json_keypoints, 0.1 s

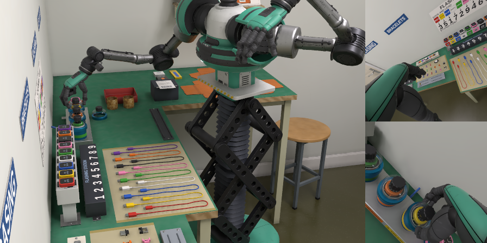R 525 -352 905, -1 0 -100, 100 -2 -1, 51, tips 15 14 124, 24 80 125, 6 80 125, -10 40 61, -21 40 55. L 236 475 1279, 0 0 -100, -100 0 0, 96, tips 15 12 123, 21 -106 124, 4 -106 125, -13 -107 122, -28 -104 102. Base. Camera 1032 1515 1634, -44 -81 -39, -88 48 0
{"right": {"points": [526.2, -351.2, 1025.1, 489.6, -351.0, 905.5, 560.6, -352.1, 904.8], "thumb": [14.7, 13.8, 124.2], "index": [23.5, 80.1, 125.1], "middle": [6.0, 79.5, 125.0], "ring": [-10.1, 40.3, 60.8], "little": [-21.3, 39.9, 55.2]}, "left": {"points": [236.0, 475.5, 1399.3, 177.9, 475.4, 1279.3, 293.9, 475.6, 1279.2], "thumb": [15.1, 12.0, 123.1], "index": [21.1, -105.7, 124.2], "middle": [4.0, -106.2, 125.3], "ring": [-12.5, -106.9, 121.6], "little": [-28.1, -104.4, 102.2]}, "base": [0.0, 0.0, 0.000]}

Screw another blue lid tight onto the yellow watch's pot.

{"right": {"points": [528.2, -351.3, 1024.9, 502.2, -337.7, 905.2, 551.2, -365.4, 904.6], "thumb": [17.5, 43.1, 117.4], "index": [21.9, 64.8, 122.5], "middle": [5.9, 64.4, 121.2], "ring": [-10.1, 40.8, 58.2], "little": [-21.1, 39.8, 53.9]}, "left": {"points": [236.2, 475.8, 1399.0, 178.0, 475.7, 1279.1, 294.0, 475.8, 1279.0]}, "base": [-0.1, 0.0, 0.000]}
